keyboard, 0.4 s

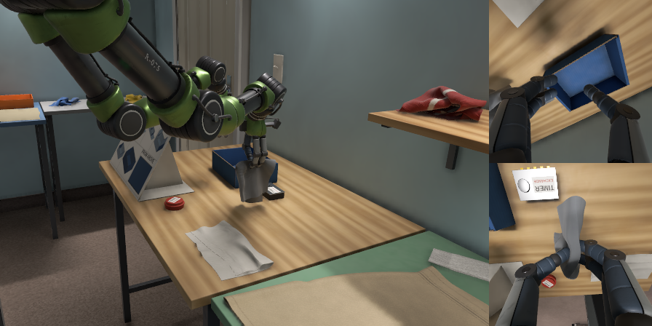R 35 388 1171, 0 100 0, 48 0 -88, 0, tips 0 -7 142, 12 9 145, -12 10 145. L -62 351 1410, 12 99 7, 20 -9 98, 40, tips 0 29 146, 12 -28 147, -12 -28 147. Base. Camera 537, 1 32 95, 100 -3 0

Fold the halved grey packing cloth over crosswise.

R> a4 r1 w8 middle 0 -1 0 L> x1
